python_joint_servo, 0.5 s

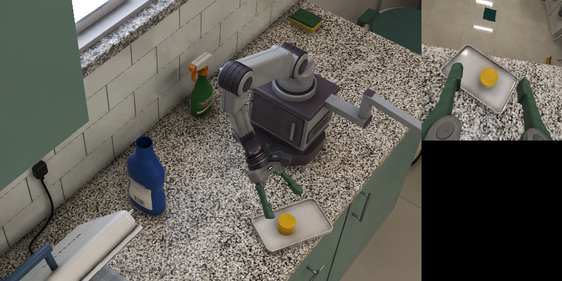R joints -2 58 142 115 52 -26, 273 165 100, 8 72 -69, 99 -11 0, 100. Camera 1293 659 1592, -54 -39 -75, -62 79 3
arm.servo_j([-0.036, 1.015, 2.482, 2.012, 0.912, -0.449])
arm.gripper.move(0.100)

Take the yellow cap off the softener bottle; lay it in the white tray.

finish()
